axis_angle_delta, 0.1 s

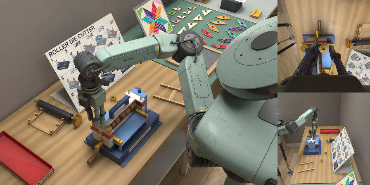R 622 82 182, 0 0 -100, 100 -1 0, 33. Base. Camera 58 607 1022, 42 -60 -68, -81 -58 1

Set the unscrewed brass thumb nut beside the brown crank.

position: 0.0 0.0 0.0; rotation: 0.15 0.00 0.99 0.4; gripper: 2.2
base: 0.0 0.0 0.0
